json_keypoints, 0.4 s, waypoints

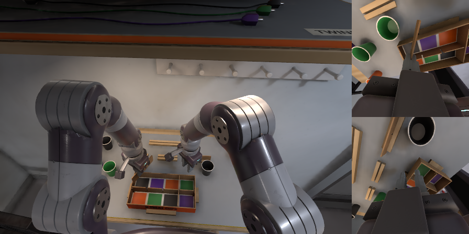R 402 -23 108, 0 1 -100, -75 -67 0, 24. L 359 177 118, 0 1 -100, -49 -87 -1, 2. Base. Camera 24 6 766, 72 4 -70, 6 -100 0
{"right": {"points": [401.6, -23.4, 228.2, 418.1, -8.0, 108.3, 385.2, -37.4, 108.1]}, "left": {"points": [358.3, 175.9, 237.6, 353.3, 167.2, 117.5, 364.1, 186.5, 117.7]}, "base": [0.0, 0.0, 0.000]}

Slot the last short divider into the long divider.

{"right": {"points": [465.8, -42.8, 228.2, 488.2, -38.2, 108.3, 445.2, -48.2, 108.0]}, "left": {"points": [300.6, 146.6, 233.2, 299.6, 137.0, 113.2, 300.9, 157.0, 113.3]}, "base": [-0.1, -0.2, 0.000]}
